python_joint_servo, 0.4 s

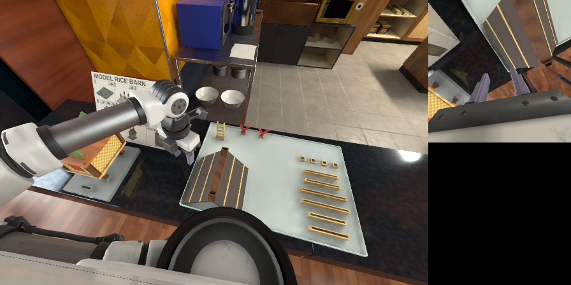R joints -99 108 81 138 72 83 -12, 520 146 203, 0 0 -100, -44 -90 0, 44. Torso joints 665. Base. Head 8 52. Camera 244 10 650, 61 9 -79, 14 -99 0
arm.servo_j([-1.734, 1.882, 1.418, 2.402, 1.252, 1.444, -0.214])
arm.gripper.move(0.044)
torso.move(0.665)
base.move(0.000, 0.000, 0.000)
head.move(0.140, 0.909)

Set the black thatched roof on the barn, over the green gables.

arm.servo_j([-1.486, 1.890, 1.494, 2.487, 1.314, 1.364, -0.806])
